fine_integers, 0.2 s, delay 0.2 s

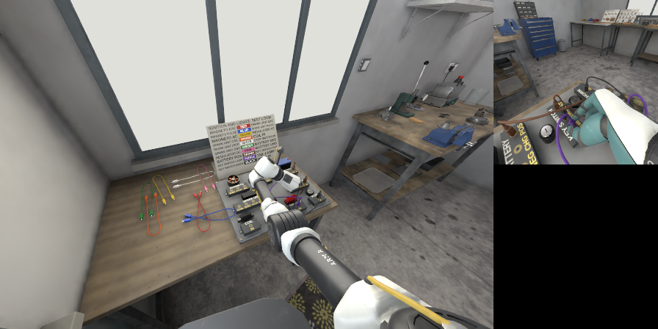R 581 -395 66, 40 -45 -80, -75 -66 0, 0, tips 15 36 124, 16 57 125, 6 45 63, -10 43 56, -22 42 50. Base. Camera 77 -9 666, 74 -20 -64, -25 -97 1
58096,-39520,6591,25063,-11343,8401,0,1468,3622,12408,1584,5710,12537,628,4495,6301,-1027,4303,5565,-2202,4189,5042,0,0,0

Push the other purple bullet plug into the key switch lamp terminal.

57748,-39124,6115,25118,-11411,8410,48,1798,5880,11530,2003,3427,11492,623,4503,6303,-1040,4325,5548,-2159,4190,5032,-11,-26,0
